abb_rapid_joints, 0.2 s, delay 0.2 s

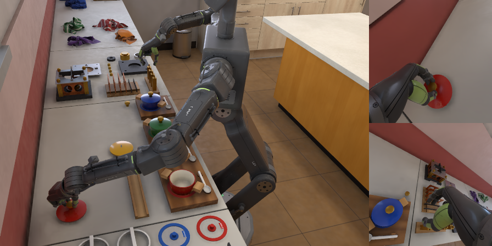R joints 35 91 -38 135 61 -62 51, 384 -332 229, -1 0 -100, 100 0 -1, 42, tips 15 18 124, 23 75 125, 6 76 125, -10 40 66, -22 39 60. L joints 50 65 -67 59 114 -44 -41, 509 486 47, -8 -13 -99, -95 31 3, 19, tips 15 -29 124, 23 -64 125, 6 -64 124, -10 -43 56, -22 -42 51. Torso joints 458. Base. Camera 70 1233 936, 6 -83 -56, -99 -10 4
T_ROB_R: MoveAbsJ [35.1,91.2,-38.1,134.5,61.1,-62.0,51.4], vmax, fine, tool0;
T_ROB_R: g_MoveTo 42.0;
T_ROB_R: Set_thumb [14.8,18.4,124.2];
T_ROB_R: Set_index [23.5,75.2,125.1];
T_ROB_R: Set_middle [6.0,75.6,125.4];
T_ROB_R: Set_ring [-10.1,40.3,65.7];
T_ROB_R: Set_little [-21.6,38.7,59.6];
T_ROB_L: MoveAbsJ [50.2,65.1,-67.5,59.1,114.5,-44.3,-41.0], vmax, fine, tool0;
T_ROB_L: g_MoveTo 19.5;
T_ROB_L: Set_thumb [14.6,-29.3,123.8];
T_ROB_L: Set_index [23.5,-63.6,125.0];
T_ROB_L: Set_middle [6.1,-63.9,124.1];
T_ROB_L: Set_ring [-9.8,-42.9,55.7];
T_ROB_L: Set_little [-21.8,-41.8,50.9];
Set_torso [457.6];
Set_base [0.0,0.0,0.0];

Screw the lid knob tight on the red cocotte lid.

T_ROB_R: MoveAbsJ [35.2,90.9,-38.0,134.5,61.1,-62.4,51.4], vmax, fine, tool0;
T_ROB_R: g_MoveTo 42.2;
T_ROB_R: Set_thumb [14.9,18.3,124.2];
T_ROB_R: Set_index [23.6,76.1,125.1];
T_ROB_R: Set_middle [5.9,76.3,125.4];
T_ROB_R: Set_ring [-10.2,40.2,65.8];
T_ROB_R: Set_little [-21.3,38.7,59.6];
T_ROB_L: MoveAbsJ [53.6,54.5,-60.9,37.7,117.3,-67.4,-87.9], vmax, fine, tool0;
T_ROB_L: g_MoveTo 4.9;
T_ROB_L: Set_thumb [16.0,-47.6,117.9];
T_ROB_L: Set_index [22.7,-54.7,123.0];
T_ROB_L: Set_middle [6.3,-55.3,121.7];
T_ROB_L: Set_ring [-10.0,-42.3,55.9];
T_ROB_L: Set_little [-21.1,-40.9,51.5];
Set_base [-0.1,-0.2,0.0];
